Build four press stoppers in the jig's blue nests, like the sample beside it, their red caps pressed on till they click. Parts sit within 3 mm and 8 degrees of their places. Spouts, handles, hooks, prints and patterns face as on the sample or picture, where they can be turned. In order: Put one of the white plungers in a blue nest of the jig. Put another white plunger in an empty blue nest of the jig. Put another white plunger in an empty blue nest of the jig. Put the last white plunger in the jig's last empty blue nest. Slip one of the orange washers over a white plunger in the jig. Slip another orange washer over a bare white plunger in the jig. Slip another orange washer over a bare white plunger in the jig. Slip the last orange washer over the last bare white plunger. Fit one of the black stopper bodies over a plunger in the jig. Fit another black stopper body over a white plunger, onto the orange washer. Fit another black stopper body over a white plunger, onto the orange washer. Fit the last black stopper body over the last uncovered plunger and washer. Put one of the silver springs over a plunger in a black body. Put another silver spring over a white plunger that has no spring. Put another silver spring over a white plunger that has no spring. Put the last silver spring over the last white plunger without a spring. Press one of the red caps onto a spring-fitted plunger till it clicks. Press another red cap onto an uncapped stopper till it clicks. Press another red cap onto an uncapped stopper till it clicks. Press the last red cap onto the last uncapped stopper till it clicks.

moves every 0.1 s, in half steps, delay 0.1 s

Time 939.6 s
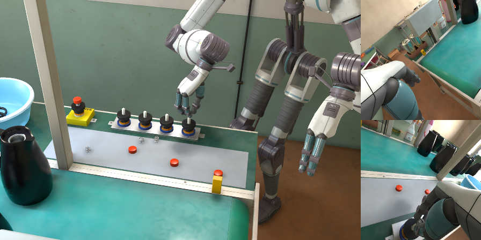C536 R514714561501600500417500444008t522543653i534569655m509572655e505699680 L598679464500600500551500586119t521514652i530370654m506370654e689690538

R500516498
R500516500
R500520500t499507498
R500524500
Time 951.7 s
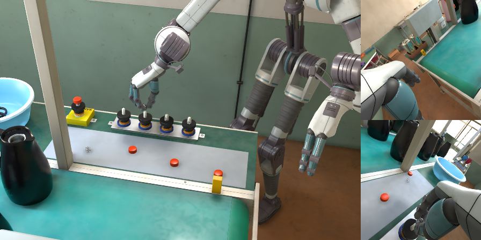C536 R471714570500600500402500480008t521544654i534571655m509572655e498694685 L598679464500600500551500586119t521514652i530370654m506370654e689690538

hold
R502506500
R502512500
R502516500
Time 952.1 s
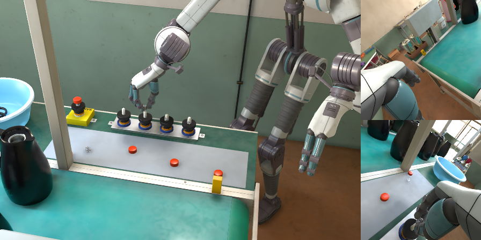C536 R471715570500600500402500480008t521544654i534571655m509572655e499694685 L598679464500600500551500586119t521514652i530370654m506370654e689690538

R500516500
R500520500
R502524500
R502524500e502500509
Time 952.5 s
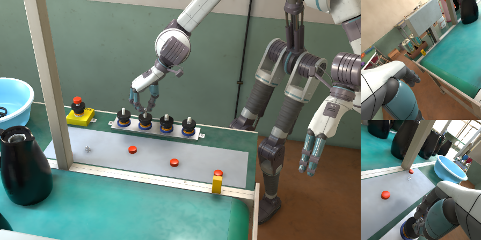C536 R471718570500600500402500480008t521544654i534571655m509572655e500695686 L598679464500600500551500586119t521514652i530370654m506370654e689690538

R500520500t499506498i499497499m500497499
R498512500t500502500i500499500m500499500
R500510500t500499500i500501500m500501500
hold
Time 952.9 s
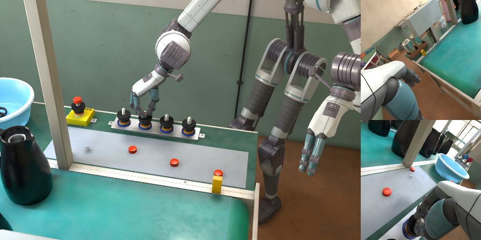C536 R472722570500600500402500480009t521543654i534571655m509573655e500695687 L598679464500600500551500586119t521514652i530370654m506370654e689690538

Rt500499500i500501500
Ri500501500m500501500
Rt500497500i500504500m500503500
Rt500494500i500508500m500507500
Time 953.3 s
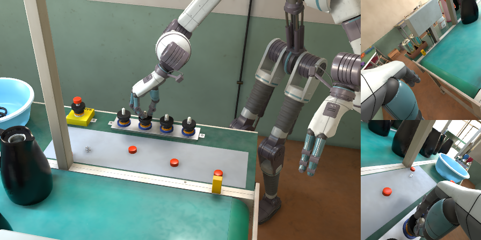C536 R472722570500600500402500480012t521542654i534573655m509574655e501695687 L598679464500600500551500586119t521514652i530370654m506370654e689690538

Rt500495499m500507499
Ri500504500m500503500
R500494500
R500468500t500501500i500499500m500498500
